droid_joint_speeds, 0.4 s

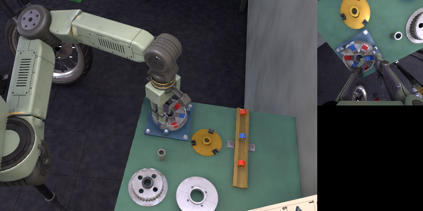R joints -83 110 73 118 64 95 13, 599 128 945, 0 0 -100, -78 -62 0, 24. Torso joints 595. Base. Camera 509 -369 1694, 9 57 -82, 99 -17 -1

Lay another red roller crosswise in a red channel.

[0.47, 0.01, 0.09, -0.29, 0.06, 0.04, 0.34, 0.75, 0.000, 0.000, 0.000, 0.000]
